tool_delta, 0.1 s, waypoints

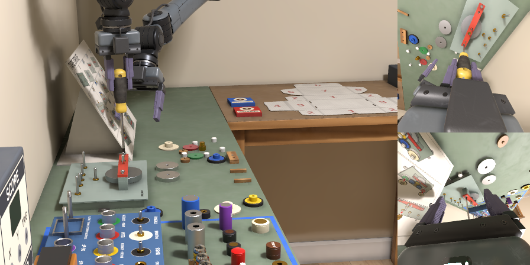R -160 398 1583, -12 84 -53, 97 -1 -22, 90. L -187 297 1474, 0 100 1, -94 1 -33, 32. Base. Camera 526, 0 27 96, 100 2 0

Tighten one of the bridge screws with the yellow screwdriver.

R501501500500499500500 L501499506499501524469 B500500500
